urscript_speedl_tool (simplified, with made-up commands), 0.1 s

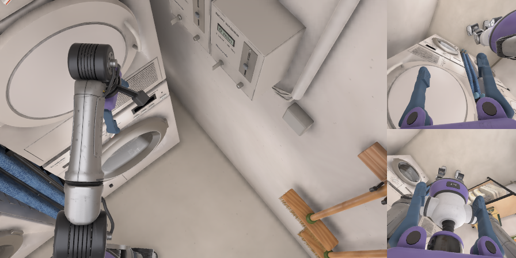R -98 809 -154, 0 100 0, -12 0 -99, 100. L -203 809 338, 0 100 0, -12 0 -99, 100. Camera 942, -3 94 33, 100 3 0

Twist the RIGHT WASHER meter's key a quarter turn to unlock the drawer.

right: speedl(in_tool([0.000, -0.001, 0.000, 0.01, 0.00, 0.00]), a=5)
right: rq_move(0)
left: speedl(in_tool([0.000, 0.000, 0.000, 0.00, 0.00, 0.00]), a=5)
left: rq_move(102)
